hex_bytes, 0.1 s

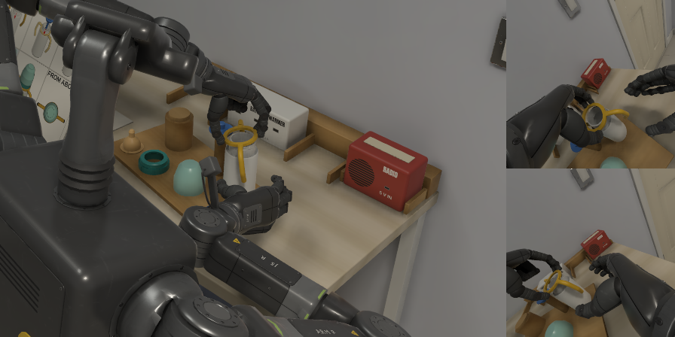R 55 852 1166, -13 31 94, 99 0 14, 77, tips 15 1 125, 21 93 126, 4 93 125, -12 94 122, -28 95 107. L 35 811 1259, 16 99 2, -94 16 -31, 55, tips 15 -12 124, 24 -82 125, 6 -82 125, -10 -43 56, -22 -42 51. Base. Camera 957, 4 57 82, 100 -7 0

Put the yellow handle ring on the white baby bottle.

80080080080080080030B8008008008008008008008008008008008008008008007FF7F0817800800800941800800800800800800800800800800800800800800800800800800
